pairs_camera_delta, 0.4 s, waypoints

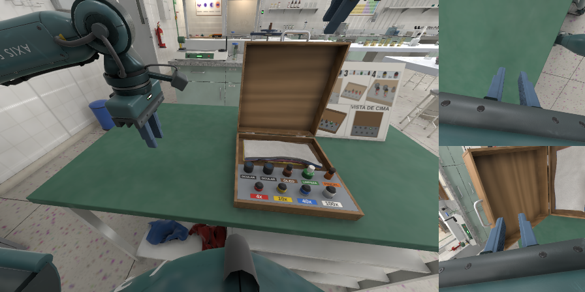R 241 -271 315, 7 19 98, -8 98 -19, 24. L -155 -19 351, 0 70 71, -12 71 -70, 24. Base. Head 6 40. Camera 1181, 0 -77 -64

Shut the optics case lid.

R: position x=-13 y=-62 z=+40 rotation rx=+5.1 ry=+0.6 rz=-0.6 | L: position x=-52 y=+18 z=-5 rotation rx=-0.2 ry=-0.1 rz=+0.1 | base forward=+0 left=+0 turn_left=+0.0
